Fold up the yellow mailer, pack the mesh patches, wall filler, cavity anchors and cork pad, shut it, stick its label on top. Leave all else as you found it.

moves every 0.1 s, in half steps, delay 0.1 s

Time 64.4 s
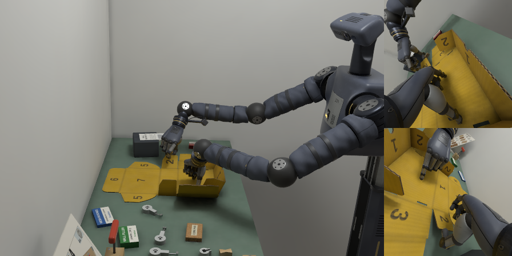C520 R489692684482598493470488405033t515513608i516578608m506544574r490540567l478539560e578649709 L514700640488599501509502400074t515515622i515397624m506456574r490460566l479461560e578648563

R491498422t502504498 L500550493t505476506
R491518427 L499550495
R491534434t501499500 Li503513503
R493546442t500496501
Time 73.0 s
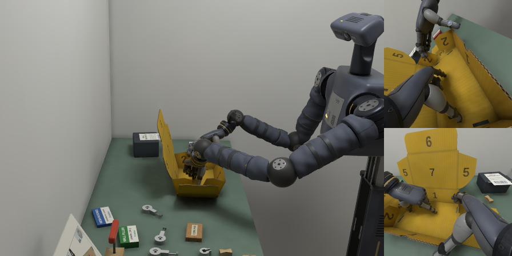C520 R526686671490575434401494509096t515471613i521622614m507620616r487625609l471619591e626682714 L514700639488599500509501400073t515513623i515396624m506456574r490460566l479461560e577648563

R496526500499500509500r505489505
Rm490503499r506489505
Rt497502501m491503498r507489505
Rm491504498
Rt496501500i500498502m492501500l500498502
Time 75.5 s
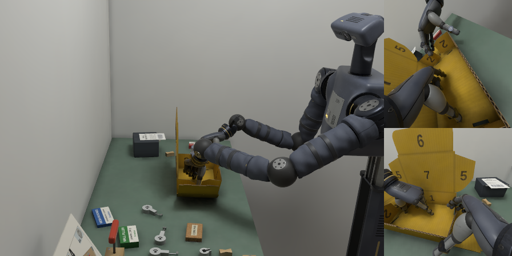C520 R525688673482574434402484509096t516476616i521594626m509594626r486599621l472595607e631683714 L515700639487599500509501400072t515513623i515395624m506456574r490460566l479461560e577648564

R478522501i500499500m496503500r502494501
R481522500t500503502i500498500m495503500r501493501l500498501
Rt500504502i499497500m495502500r501493500l500498501
Lt508478505
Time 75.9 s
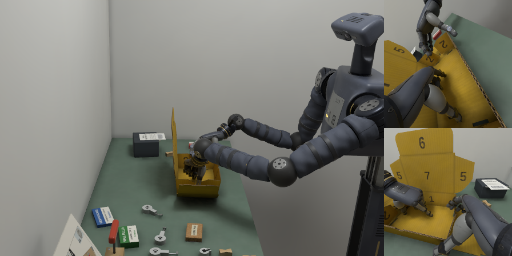C520 R523687674482573435402484509096t515479617i522592626m509591625r486596621l472593608e629683714 L515700639487599500509501400072t515513623i515395624m506456574r490460566l479461560e577648564

hold
Rt500502501i500499500r502495500l500499500 Lt508479505i504513504
hold
hold
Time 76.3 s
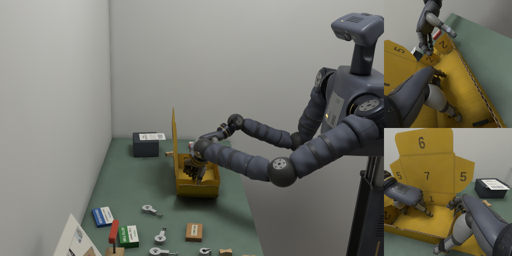C520 R523688674482573435402484509093t515481618i521590626m509590625r486594621l472591608e629683714 L514700639487599500509501400072t515512623i515395624m506456574r490460566l479461560e577648564

Rm495503501 Li504513503
Rt500502501i499499500r502495501 Lt507480505
Rl500499501 Li503512503
Rm495503500
Ri500499500r501495500 Lt507481504
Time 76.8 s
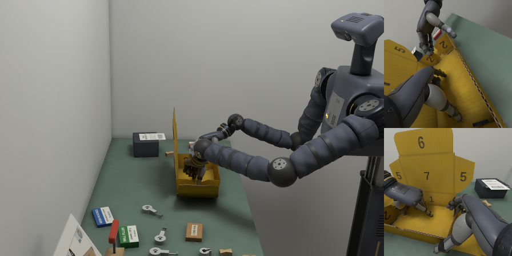C520 R523688674482573435402484509091t515483619i521589626m509589625r486592621l472591608e629683714 L514700639487599500509501400072t515512623i515395624m506456574r490460566l479461560e577648564

Rt500502501 Li503513503
Ri500499500l500499500 Lt507482504
Rm495504501r502495500
Rt501502500i500499499m495503500l500499500 Li503514504
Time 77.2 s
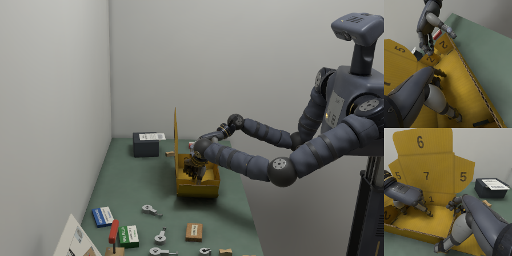C520 R523688674482573434402484509089t514484620i521588626m509588625r486591621l472589609e629683714 L514700639487599500509501400072t515513623i515395624m506456574r490460566l479461560e577648564

Lt507481504i503515504
Rt501502501i500499500r502495500l500499500 Li503514504
Rt500503502i499498500m496503501r502494500l500498500 Lt507480504i503513503
Rm496502501l500498500 Lt507480505
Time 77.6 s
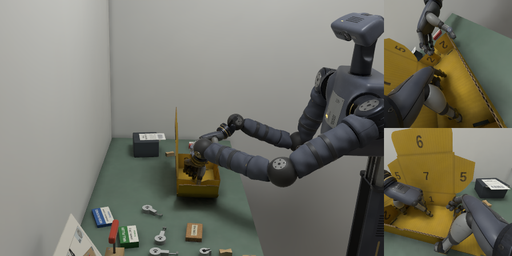C520 R523688674482573434402484509086t515485620i521586625m508586625r486590621l472588609e629683714 L514700639487599500509501400072t515513623i515396624m506456574r490460566l479461560e577648564

Rt501504502i499497500m496501501r501493500l500497500
Rt501504502i500496500m496501501r501493500l500496500
Rt501505502m496501501r501493500
Rt501506502i500496499m496501500r501493500l500497500 Li503514504
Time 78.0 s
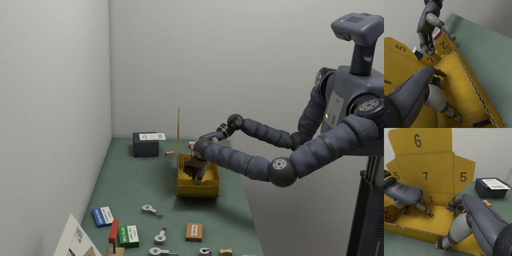C520 R523688674483573434402484509079t514489622i521583626m508583625r486586621l472584609e629683714 L514700639487599500509501400072t515513623i515396624m506456574r490460566l479461560e577648564

Rt501513504i500490499m496495500r501488500l500492500
Rt501513503 Li503513503
Rt501512503i500492500m497496500l500494500
Rt501513502r502498500
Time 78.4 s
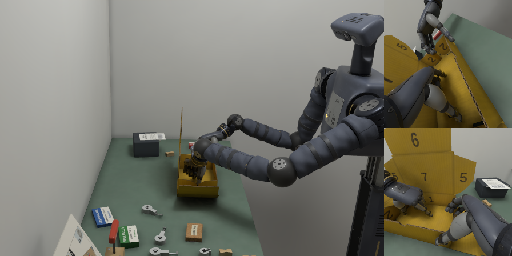C520 R523688674483574434402485508066t515494625i521573625m507578625r486579622l472576609e629683714 L514700639487599500509501400072t515513623i515396624m506456574r490460566l479461560e577648564

Rt500513502i500497500r502497499
Rt500515502i500498499m497497500 Li503514504
Rt500515502i500498499m497496500r501497499 Lt507481504
Rt500513502m497497500r501498500
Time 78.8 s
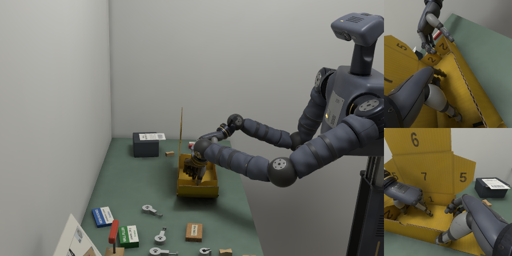C520 R523688674483574434402485508062t515497625i521569625m507578625r487579622l472574609e629683714 L514700639487599500509501400072t515513623i515396624m506456574r490460566l479461560e577648564

Rt500511502i500501500 Li502513503
Rt500510502 L500548496t504485504i501515504
Rm497498500r501498500 L500528496t501485502i500511502
L499500495t500487502i500509501
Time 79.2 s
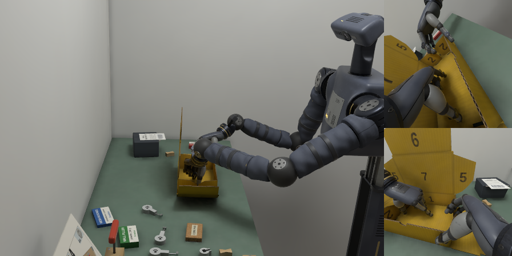C520 R523688674483574434402485509062t515496625i521569624m507577625r487580622l472574609e629683714 L515700639487599500509501400072t515513623i515396624m506456574r490460566l479461560e577648564

Rt500514502i500499500m497497500 L496460495t501487502i501512501
Rt500515502 L495422497
Ri500498500r501497500 L498400499t500496500i500501499
Rt500513501m497496500r501498500l500499500 L499400497t500494500i500503500e481454481
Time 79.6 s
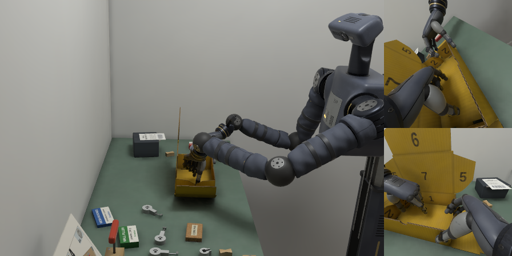C520 R522688674483573434401485508058t516499626i521568624m507577624r487582622l472574609e629683715 L515691638489599499509500400053t515500625i515409626m506456574r490460566l479461560e576645561

Rt500511501 L498412480501500498500t501479500i501518500m500500498r500499498l500499498e487458471
Rt500509500m498498500r500498499 L499426455504500498500t500498500i500503500m500500501r500499500l500499500
Rt499505500i500501501r500499499l501498500 L503456422505500496500t500505500i500495500m500500501r500500501
Rt499501500i500503501 L508484399507502497500
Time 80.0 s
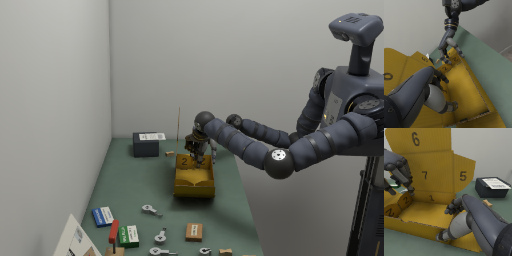C520 R522688674483573434401485508053t516502626i521567624m506574624r487585622l472573609e629683714 L515672634489599500509501400034t515487625i515420626m506456573r490459565l478461558e574637554

Rt499499500i500504501m498501501r500499500 L508500390507502497500
Rt499499499m498500501l500499500 L508502390508502495500
Rt499499499 L508502390508502495500
Rt499499499i500501500m498501501 L507500392508502498500e542496434
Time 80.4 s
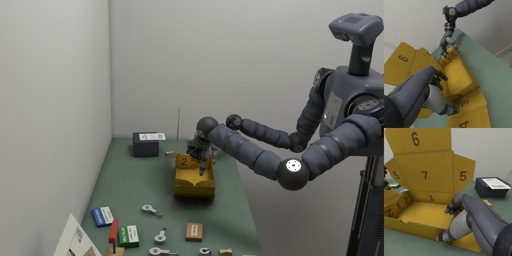C520 R522688674483573434401485509057t516500626i521571625m506574624r487585621l473572609e629683714 L518669612491599506508506401050t515497625i515409626m506456574r490460566l478460559e581638538

Rm498500501l500499500 L508502395507500497500
L506502398507500497500
Rt499500500 L503506411507502497500
L498508423508502498500
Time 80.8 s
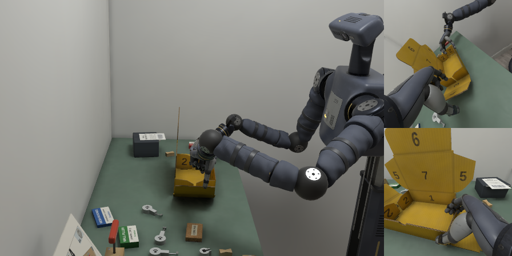C520 R522688674483573434401485509060t515497625i521571625m506575625r487584621l472571609e629683714 L520668589493599511508512401050t515498625i515409626m506456574r490460566l478460559e590638525

L496510437507500500500
L496510449504498500500
Rt500501500 L497508470503500499500
L497504489
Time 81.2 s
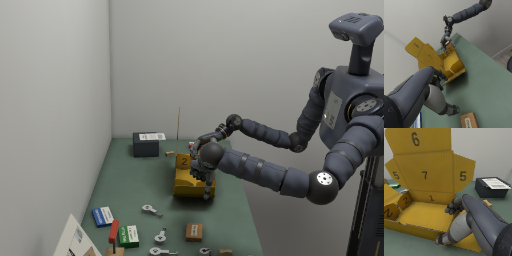C520 R522688674483573434401485509061t515496624i521571625m506574625r487584621l472571609e629683714 L520670575493598517507517402050t515498625i515409626m506456574r490460566l478460559e595638521

hold
hold
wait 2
L495502501
L493504503
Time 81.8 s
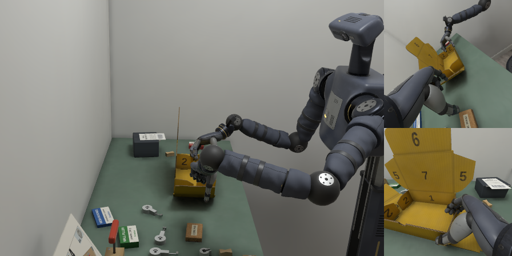C520 R522688674483573434401485509061t515496624i521571625m506574625r487584621l472571609e629683714 L520670573493598517507518402050t515498625i515409626m506456574r490460566l478460559e596638520

L493506503
hold
hold
hold
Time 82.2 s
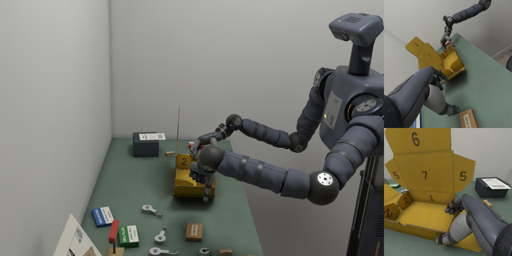C520 R522688674483573434401485509061t515496624i521571625m506574625r487584621l472571609e629683714 L520670574493598517507518402050t515498625i515409626m506456574r490460566l478460559e595638521

L491526499504500500500
L485550498510500499500
Rm498500500 L482566498513500498500
L482568506513502501500
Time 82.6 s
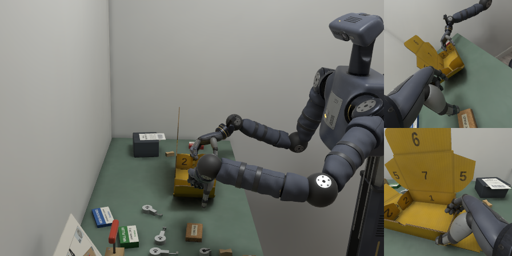C520 R522688674483573434401485509061t515496624i521571625m506574625r487584621l472571609e629683714 L519675573493598521507521403050t515498625i515409626m506456574r490460566l478460559e595640522

Rt500501500 L488546528515502502500e495522520
L491518549515500502500
L494492555513500501500
L497480555512500500500
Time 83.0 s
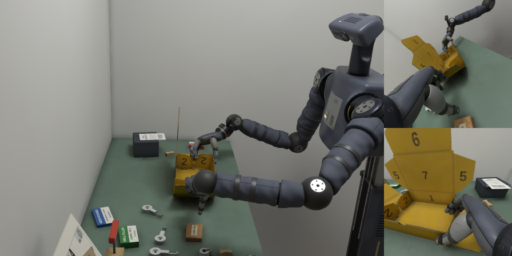C520 R522688674483573434401485509061t515496624i521571625m506574624r487584621l472571609e629683714 L516684581492594532506533406050t515498625i515409626m506456574r490460566l478460559e594645527

L498474557514500499500
L497476562521500501500
L495486565527500502500i500500499
L497496571529500502500
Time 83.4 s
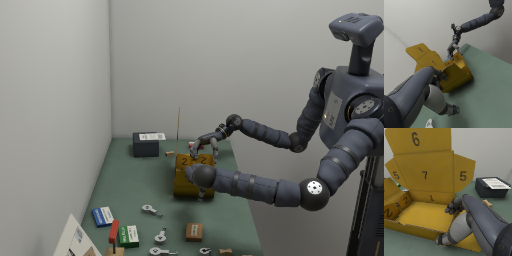C520 R522688674483573434401485509062t515496624i521571625m506574624r487584621l472571609e629683714 L516678593492589544506545411050t515498625i515410626m506456574r490460566l478460559e593648530

L497508571529498502500
L497516571529500502500i500498500
L497518562522500502500e500528538
L498516550516500500500i500498500e498518529
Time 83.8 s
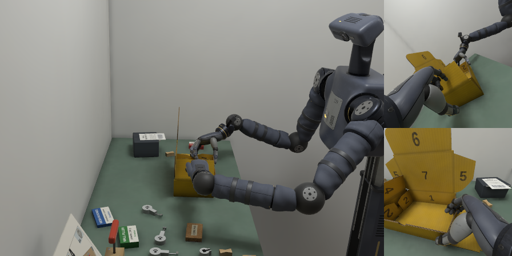C520 R522688674483573434401485509062t515496624i521571625m506575624r487584621l472571609e629683714 L516679609491577563505563423049t515498625i515410625m506456574r490460566l478460559e594656539

L498510529
L496506514i500496500
L497504505
hold
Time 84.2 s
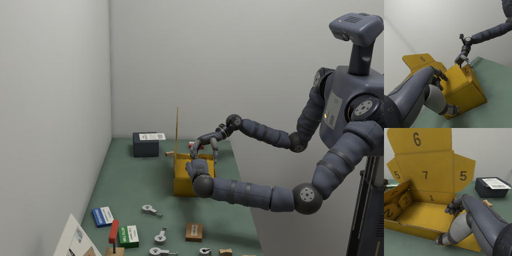C520 R522688674483573434401485509062t515496624i521571625m506575624r487584621l472571609e629683714 L516680614490574567505567426050t515498625i515410625m506456574r490460566l478460559e593659543

Lt500498500i500503500
L494506513497502501500t500490500i500511500
L494510522496504500500i500512500
L493512526495504497500t500491499i500512500
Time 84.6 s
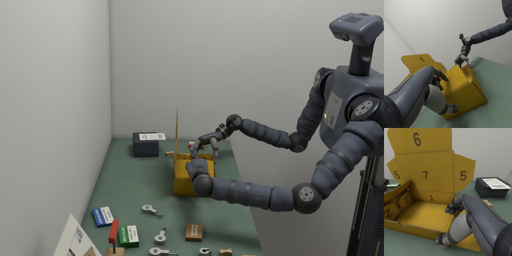C520 R522688674483574434401485509062t515496624i521571625m506575624r487584621l472571609e629683714 L516680616490574567504567426043t515492625i515414625m506456574r490460566l478460559e593659543

L493514526493504496500t500492499i500512500
L493514526489504498500t500491500i500512500
L493514524485504498500t500491500i500505500
L493516515476502497500t500502500
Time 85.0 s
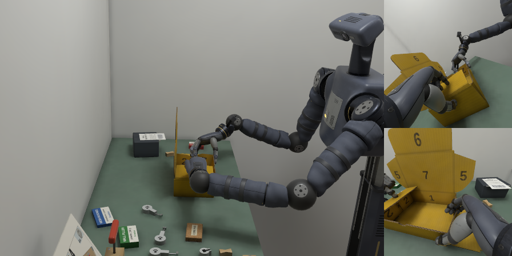C520 R522688673483573434401485509062t515496624i521571625m506575624r487584621l472571609e629683714 L516682621493577563503563423027t515483624i515426626m506456574r490460566l478460559e590658547

L495518511469500497500t500496499i501508498m500500499r500500499l501500499
Rt500511500i500515500m499511501r500504500l500509501 L496520507463500499500m500500498r500500498
Rt500513500m498514501l500519500 L496518502462500498500t500493499i501509499m500500497l500500498
Rt500512500m498515501r500503500 L497514501469500497500r500499498
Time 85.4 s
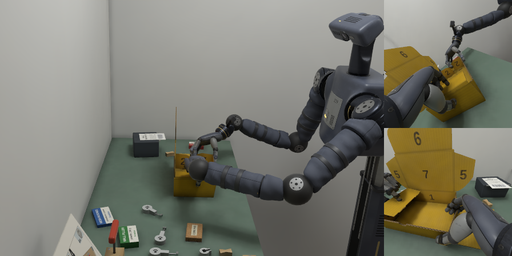C520 R522689674484574434401486509062t515501624i521579626m505579625r487586621l472576610e629683714 L515685622495589544503545411024t515481624i515428625m506456573r490460565l479460559e587654547

L497508501484500500500t500495500
Rt500505500m500502500 Lm500500499
Ri500501500m500499500 Lt500497500r500500499
Rm500498500 L498502499500500500500i501506499
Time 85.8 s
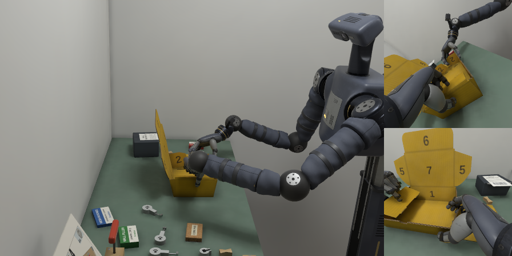C520 R522690674485574434401488508065t515507624i521586625m504589625r487588621l472590609e628683714 L515686622495594535503535406021t516478624i515429625m507456571r490459564l478460557e584650547

Ll501500499
hold
L500502500
Rt501502501r500499500
hold
L501506498491500499500
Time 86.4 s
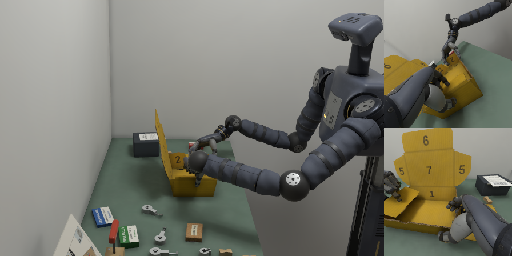C520 R522690674485574434401488508064t514508624i521587625m504587626r487588621l472590609e628683714 L515685622495593535503535407021t516479624i515430625m507456571r490459563l479460557e584650547

Rt501501500 L504512498482500498500
L505516499473500498500
L504520500466502498500i501506499m500500499
L503526502460502497500r500500499
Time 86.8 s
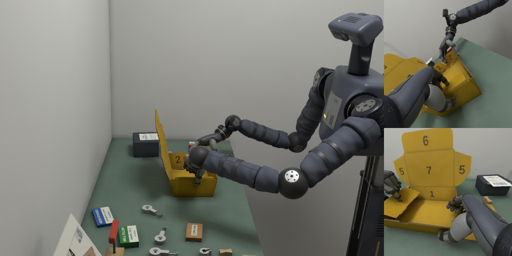C520 R522690674485574434401488508064t515508625i521587625m504587626r487588621l472590609e628683714 L515685622495597526504526403020t515478624i514429625m507456571r490459563l479460557e583648547

Rt502501500 L502532501458500496500
Rr501498501 L502536497470500496500
Rl500501500 L502540492482500496500
Rt501500500l501500500 Lt500495499i501508500
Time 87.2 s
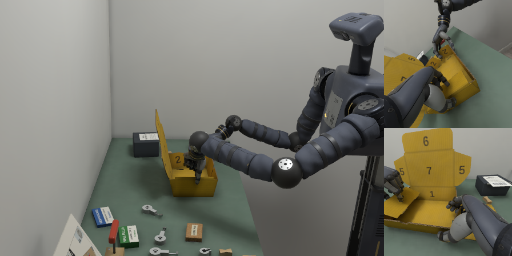C520 R522690674485574434401488508064t516508625i521587625m504587626r488588622l472590609e628683714 L515684623495600505504505400021t515479624i515430624m507456570r490459562l479460556e578642550

Rl501500500 Lt500493499
Rt500500499l500499500 Lt500492499i501510500l500500499
Rt500499500r499499500l500501500 Lt500491498i502511499m500500499
R496494500500500496500t500490500i500509500m500509500r499509499l499508497 L503540488t500489498i502512498r500499499
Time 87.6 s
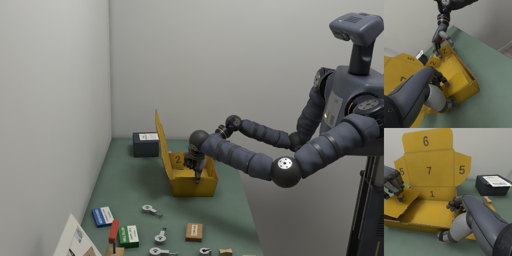C520 R522690674485574434401488508065t516507624i521587625m504587626r488587622l473589609e628683714 L515684623495600504504504400020t515479624i515431624m507456570r490459562l479460556e577642550

R495480501499498490500t500482499i500516500m500517500r499517500l499514494 Lt500488498i502514498m500500499
R491470504500496488500t499476495i500523495m500521497r500522497l500517491 L503538488t501487497i503515497m500500498r499499498l500499499
R488468504499496486500t500479493i500520492m500525491r500526490l500521485 L503536488t501486497i503516497l500499498
R487470502499496486500t503480490i500518489m500517491r500517491 Lt501485496i503518496m500499498r500500498
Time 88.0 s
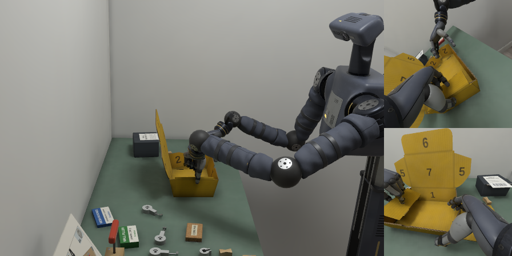C520 R522686674490574434401493507096t516490623i521604625m504603625r487604622l472602603e625681716 L515684623495600504504504400020t515478624i515431624m507456568r490459561l479460555e577642550

R485474498500496488500t502488492m500512492 L503534488t501483496i503519496m500499498r500499498l500499498
R480480495500496493500t499494495m500506496r500505496l499506495 Li503520495m500499498r500499498
R478486494500498493500l499504497 L503532488t501483496m500500497r500499498l500499498
R478488494l499504496 L502530489t501484496i503519495m500500498r500499498
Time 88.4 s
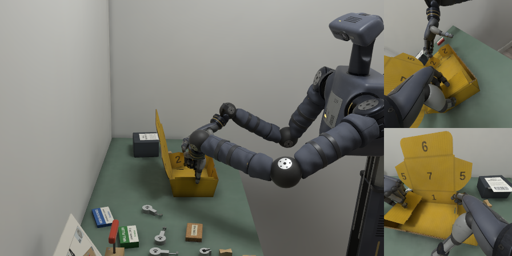C520 R520680674498574433400501504096t517472614i521622614m504621615r487621612l472615594e617678717 L515684623495600504504504400020t515477624i514431625m507455566r490458558l478459553e577642550

R479490492500498496500 Lt501485496i503518496m500500498
R477492491500498496500 L504528490t501486497i503517497
R477496491500498493500 Lt501487497i503516497r500500499l500500499
R483506494 L504526490
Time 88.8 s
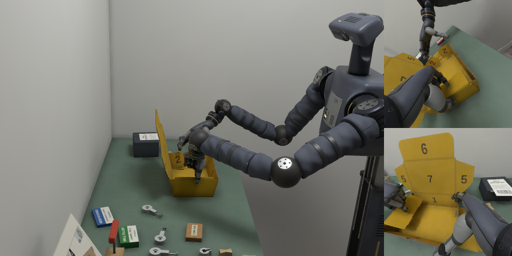C520 R516678673501574433400504503096t514472613i521622614m504623615r487623611l471619590e611676717 L515684623495600503504504400020t515477624i514431625m507455563r490457557l478458552e577641550

R490516496 L504524490t500489498i502514497
R497524498 Lt500491498i502512498
R498526499 L504522490t500493498i502511498
R498528499 Li502510499
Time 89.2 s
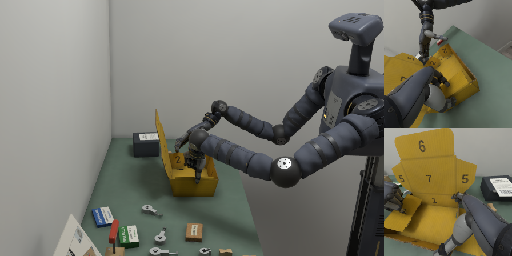C520 R514680672503574433400507503096t514472613i521622614m504623615r487623610l471619590e609675716 L515684623496600503504503400020t515478624i514431625m507455563r490457556l478458551e577641550

R497528498 L504520490t501494499
R498524499 Lt500493499i502511498
Rr501499501
hold
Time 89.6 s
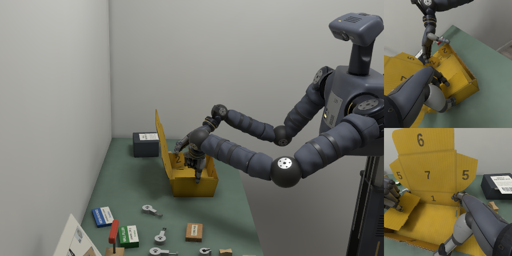C520 R514684672502574433400505503096t514472613i521622614m508623614r487624610l471619590e611676715 L515684622496600502504503400019t515477624i514430626m507455563r490457556l478458551e577641550

Rt501499500r501498502 Lt501495499i502510498m500500501r500500501l501500501
Rm495499501 Lt500496500
R501516498r501497502 L502518492i501509499m500500502r500501502l501501502
R503522499m494499501 L501512494t500495499i501510498
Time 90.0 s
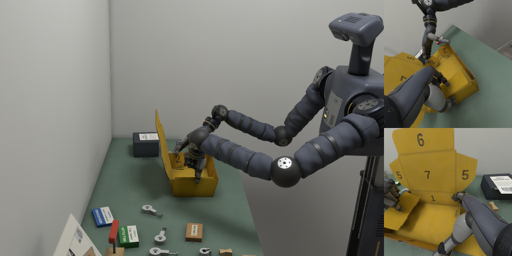C520 R514684672501574433400504503096t515471613i521622614m508623614r487625610l471619590e611676715 L515684622496600502504502400020t515477624i514430625m507455564r490457557l478458551e577641550

R508524498 L501512494
R514526499m493498501r501496502 L501512494t500497499i501509498m500500501
R521532501500500496500m492496502 Lt500499500i501508499m500501502r500500501l500500501
R523536500499500502500m491494503 Lt500498500m500501503r500500502l500501502
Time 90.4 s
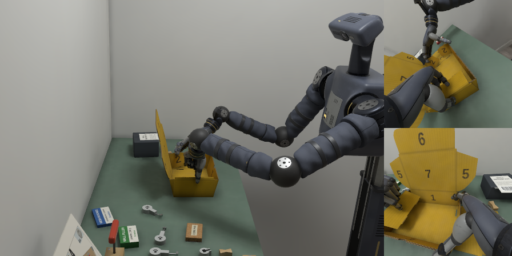C520 R515685672500575433400502503096t515471613i522622614m510627613r487626610l471619590e613677715 L515684622496600501504502400019t515476624i514429625m507455565r490458558l479459553e577641550

R521540501499500509500m490493504r502493504 Lt500496500i501510499
R514542499500500516500m489491504r502492504 Lm500500501
R510542499499500513500m489490505r502491505 Lt501497500i502508499
Rt494503501m488489505r503490505 Lt501498500i501507499m500500501
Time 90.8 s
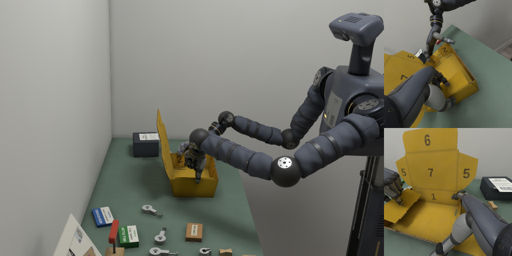C520 R518688672491575434401489502096t520469612i522622614m509628612r486627609l471619590e621680715 L516684622496600501504501400019t514477624i514430626m507457568r490458560l478460555e577641550

R505526499497502493500t497502500m486487505r503490505 Lt501499500i501506499r500501501l501500501
Rt498502500m487486505r503489506 Lm500500502r500501502l501500502
Rt499500500i500498501m490491503l501498503 Lt501500499i501505499m500500503r500501503
Rt501503502i500496502m494494502r502490507l501495505 L499510497498500499500l500500502
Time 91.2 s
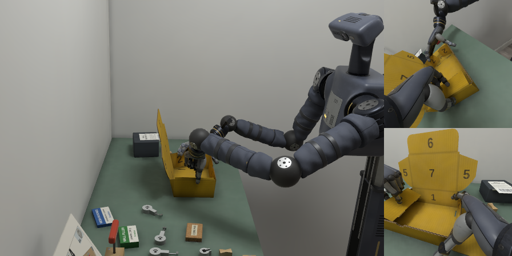C520 R517690672486574434402483502096t514471612i521622614m508627612r486626609l471619590e624681715 L516684622496600501504501400019t515477625i514430626m507457568r490459561l479460555e577641550

Rt501504503m495495502r502491506 L500510493510500499500
L500510488523500500500t500499500m499500502r500500501
R505520499 L499506486532498501500t500497500i501506499
Rr502493504 L498504487534498502500t500496500i501507499m500500499r500500499l500500499
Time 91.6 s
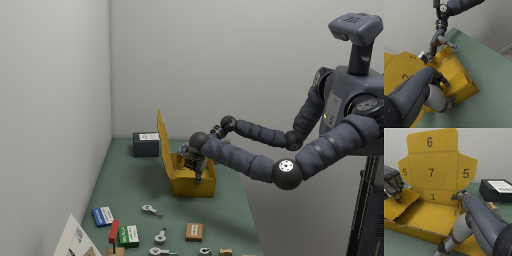C520 R518690672486574434401483502096t514474615i521618616m511627612r486625611l472615595e624681715 L516684621496600509504509400019t515478624i515431625m507457571r490459563l479460557e579643548

Ri499500500m493497502 L497504489534498502500i501505500
Rm493497502r502493504 L496504491535498500500t501497500i500503500e524528487
Rt501502501i499499501m493496503r502492504l500499501 L496504491535498500500t501498500i500501500
L495504490534498502500t501499500
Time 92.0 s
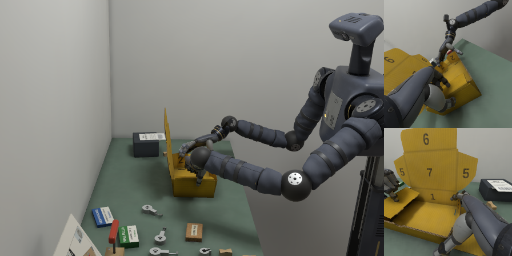C520 R518690672486574434401483503096t514475615i522618616m511625612r485624612l472614595e625682715 L516684620495594533505533406017t515477624i515433626m507457570r490459562l478460557e585650544

Rt501501500r502492504l500498501 L496506491534498502500m500500501r500500501l501500501
Rt501500500r502492505l500498501 L495506492534498502500t501500500
R505518496497502489500t500499499m493497503 L494506494522498502500m500500502
R509518494497504489500r502492504 Lr500500501l500500501
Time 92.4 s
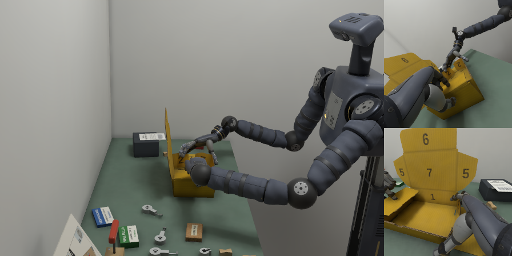C520 R518690672485574434401483503096t515476616i522616617m511624613r485623613l472612596e625682715 L516684619493583555505555417018t515478624i515432626m507457571r490459563l479460557e590656545

R508518495r502491504l500500501 L496504500503500499500i500502499
Rt501499500i500501500 Lt500499500
hold
Lr500500501
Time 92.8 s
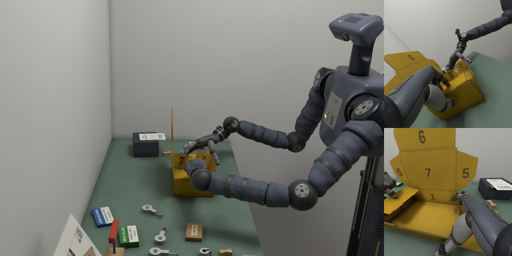C520 R520691672484574434401484505096t514475615i522616618m511623615r485622614l472612597e626682714 L516684618492581558506559419019t516478624i515432625m507457572r490459564l479460558e591657545

Rt495499500 Lm499500501
Rt492507504m495499501 L497504501
Rt492513506
Rt491512504
Rt490514503m495498501r502493503
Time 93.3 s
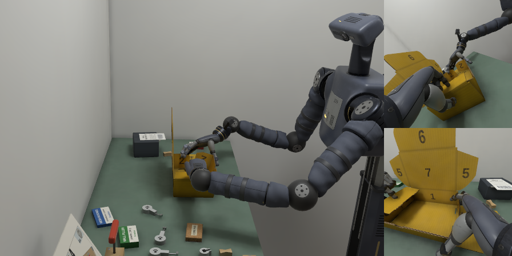C520 R520691672485574434401484505096t506479618i522616618m512623615r485622614l472612597e626682714 L516684618492581558506559419019t515478624i515432625m506457573r490459565l479460558e591657545

Rt491511501i499501499
R499514497t494506500m496499501
Rt497502499r502494503
Rt498499499
